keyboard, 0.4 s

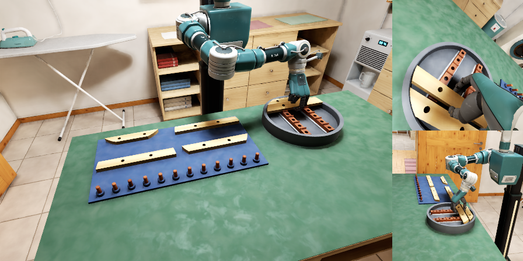R 405 518 846, -7 96 28, 22 29 -93, 32, tips 16 22 124, 24 70 126, 7 70 125, -10 43 56, -22 42 51. Base. Camera 586, -2 61 79, 100 4 0

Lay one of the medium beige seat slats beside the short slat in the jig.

> r6 z6 thumb 0 -5 0 index 0 6 0 middle 0 5 0
